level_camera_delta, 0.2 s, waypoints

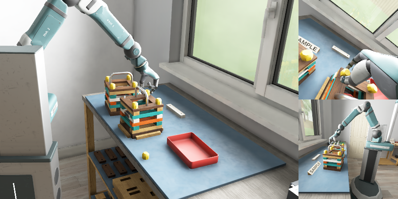R 8 539 1407, -15 99 7, 94 12 33, 15, tips 15 25 125, 15 67 125, 7 44 74. Base. Camera 714, 1 38 92, 100 -3 0

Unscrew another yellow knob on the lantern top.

R500500498515526503485t500504500i500497500m500500500 B500500500
